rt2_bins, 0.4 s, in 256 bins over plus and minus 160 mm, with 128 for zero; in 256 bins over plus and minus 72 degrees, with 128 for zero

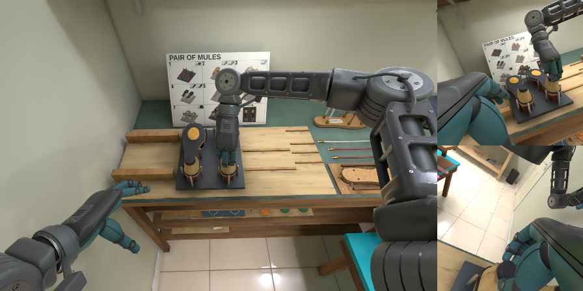R 443 -347 1019, -2 2 -100, -57 82 3, 26, tips 15 26 124, 24 66 125, 6 68 126, -10 40 59. L 437 -51 1107, -14 -39 -91, -70 69 -18, 96, tips 15 12 123, 21 -106 124, 4 -106 125, -13 -107 122. Head -46 50. Camera 213 -56 1522, 44 -46 -77, -72 -69 0

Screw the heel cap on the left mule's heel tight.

0 127 129 128 129 128 43 226 128 128 128 128 128 128 128 128 128 128 129 127 128 128 128 128 128 128 0 128 128 128 128 128 128 128 128 128 128 128 128 128 128
